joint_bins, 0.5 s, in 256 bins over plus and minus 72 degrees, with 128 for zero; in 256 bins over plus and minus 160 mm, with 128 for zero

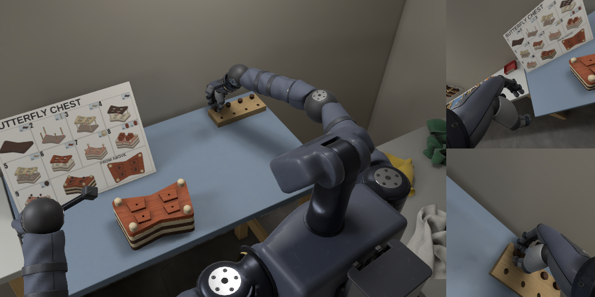R joints 90 22 -106 38 90 -45 21, 790 -255 42, 0 0 -100, 100 1 0, 13, tips 15 30 124, 24 59 126, 6 57 126, -10 40 66, -22 39 60. L joints 87 95 -56 117 87 -85 28, 420 450 252, 0 0 -100, -100 -10 0, 50, tips 15 -14 124, 23 -79 126, 6 -80 125, -10 -41 66, -21 -39 59. Torso joints 668. Base. Camera -297 500 1147, 57 -42 -71, -58 -81 1

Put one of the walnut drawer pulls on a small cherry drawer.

128 128 128 128 128 128 128 0 129 135 126 127 124 127 128 126 127 128 128 124 129 128 124 128 128 128 128 128 128 128 133 128 128 128 128 128 128 128 128 128 128 128 128 128 128 128 128 128 128 128
